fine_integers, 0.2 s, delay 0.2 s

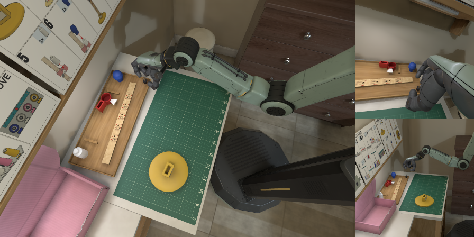R 460 498 113, -11 33 -94, 90 44 5, 24, tips 22 27 129, 22 86 131, 8 53 90, -14 48 80. Base. Camera 10 513 810, 33 -11 -94, -35 -94 -1
45978,49757,11289,-15004,-24209,-3275,2380,2177,2650,12853,2247,8619,13058,780,5261,8975,-1360,4821,7956,0,0,0

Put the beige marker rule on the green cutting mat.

46924,54797,8364,-11301,-26354,-2102,2380,2189,2604,12910,2237,8659,13058,781,5289,8988,-1362,4822,7918,1,0,-3
